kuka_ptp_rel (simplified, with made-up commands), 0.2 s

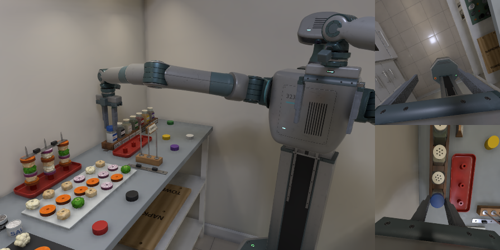R joints 103 36 98 64 -106 -81 72, 383 -853 111, 0 0 -100, -17 98 0, 45. L joints 115 29 -71 129 -53 98 -73, 349 94 329, 0 0 -100, 0 -100 0, 128. Torso joints 709. Base. Camera 1161 208 563, -76 -56 -32, -60 80 2

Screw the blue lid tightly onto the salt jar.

R: PTP_REL {A1 -0.21, A2 -0.14, A3 -0.32, A4 0.42, A5 0.47, A6 -0.14, A7 0.93}
R: GRIP(58.1)
L: PTP_REL {A1 0.01, A2 0.07, A3 0.03, A4 0.07, A5 0.02, A6 -0.02, A7 0.01}
